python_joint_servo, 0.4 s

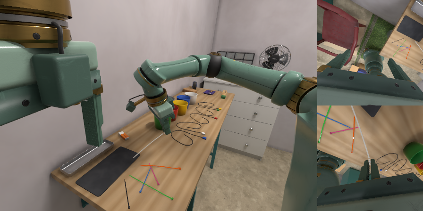R joints 114 32 -99 94 153 -134 70, 492 -202 118, -22 -26 -94, 66 -75 5, 7. L joints 135 35 -98 88 161 -127 99, 514 190 283, 0 0 -100, 0 -100 0, 110. Torso joints 239. Camera 377 284 408, 27 -89 -37, -95 -31 4
right.servo_j([1.983, 0.562, -1.735, 1.637, 2.669, -2.340, 1.215])
right.gripper.move(0.007)
left.servo_j([2.354, 0.619, -1.714, 1.543, 2.817, -2.218, 1.727])
left.gripper.move(0.110)
torso.move(0.239)

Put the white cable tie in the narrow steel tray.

right.servo_j([1.804, 0.485, -1.508, 1.461, 2.306, -2.339, 0.892])
right.gripper.move(0.000)
left.servo_j([2.356, 0.620, -1.714, 1.542, 2.819, -2.220, 1.727])
